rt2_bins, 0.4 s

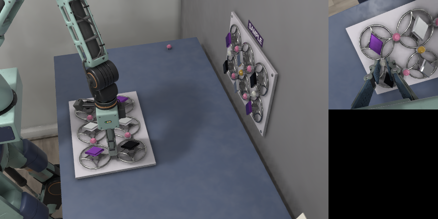R 363 -127 47, 0 1 -100, 7 100 1, 20. Base. Camera 339 -1037 1010, 15 73 -67, 98 -22 -1

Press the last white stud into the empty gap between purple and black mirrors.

0 128 128 119 128 128 128 236 128 128 128
